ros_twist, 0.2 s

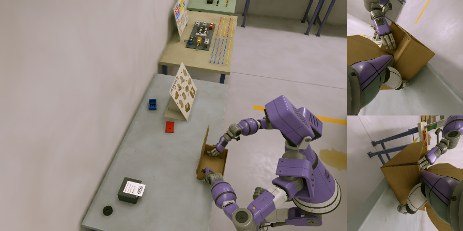R 524 -58 808, 68 7 -73, -14 99 -4, 44, tips 15 18 125, 22 79 125, 4 76 126, -12 76 122. L 492 177 800, 40 11 -91, -17 98 4, 7, tips 12 -43 124, 21 -67 124, 4 -65 124, -12 -64 121. Base. Camera 327 1020 2202, 30 -64 -71, -90 -44 2

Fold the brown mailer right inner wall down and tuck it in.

right_twist: {linear: {x: 0.001, y: 0.001, z: -0.002}, angular: {x: -0.02, y: 0.01, z: 0.00}}
right_gripper: {position: 0.041}
right_thumb: {thumb_x: 0.000, thumb_y: 0.011, thumb_z: 0.001}
right_index: {index_x: -0.001, index_y: 0.006, index_z: 0.003}
right_middle: {middle_x: 0.000, middle_y: 0.000, middle_z: 0.000}
right_ring: {ring_x: 0.000, ring_y: -0.008, ring_z: 0.000}
left_twist: {linear: {x: 0.000, y: 0.000, z: 0.000}, angular: {x: 0.00, y: 0.00, z: 0.00}}
left_gripper: {position: 0.000}
left_thumb: {thumb_x: 0.000, thumb_y: 0.000, thumb_z: 0.000}
left_index: {index_x: 0.000, index_y: 0.000, index_z: 0.000}
left_middle: {middle_x: 0.000, middle_y: 0.000, middle_z: 0.000}
left_ring: {ring_x: 0.000, ring_y: 0.000, ring_z: 0.000}
cmd_vel: {linear: {x: 0.000, y: 0.000}, angular: {z: 0.00}}
